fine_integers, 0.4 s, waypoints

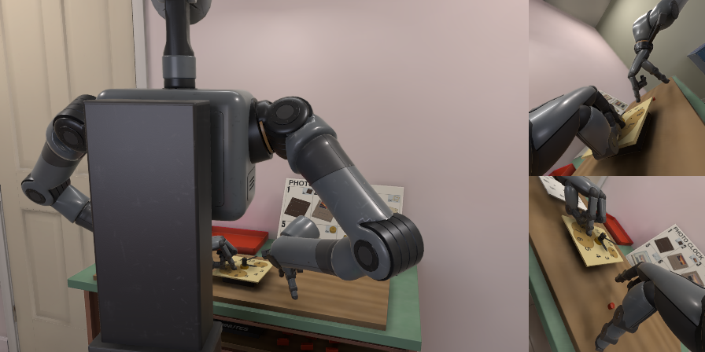R 305 -211 876, 12 -8 -99, 95 29 10, 70, tips 17 -13 122, 29 103 125, 6 44 75, -13 40 67. L 382 -36 879, 14 -68 -72, -14 70 -70, 0, tips 23 -44 81, 23 -47 124, 6 -44 75, -13 -40 67. Base. Camera -789 -277 1406, 97 12 -21, 13 -99 1
30454,-21086,87569,17947,23999,206,6963,1677,-1283,12187,2874,10296,12453,560,4364,7503,-1313,4048,6669,38156,-3629,87891,-2808,28295,-11473,0,2339,-4413,8057,2346,-4691,12371,560,-4386,7482,-1311,-4027,6651,0,0,0

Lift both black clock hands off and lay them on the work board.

32051,-17854,90569,17947,24010,178,4520,1692,530,12014,2737,8728,12171,560,4362,7490,-1289,4050,6656,38101,-2906,86075,-2942,28464,-11013,0,2345,-4396,8088,2147,-1807,10576,560,-4385,7471,-1301,-4028,6640,36,1,-3
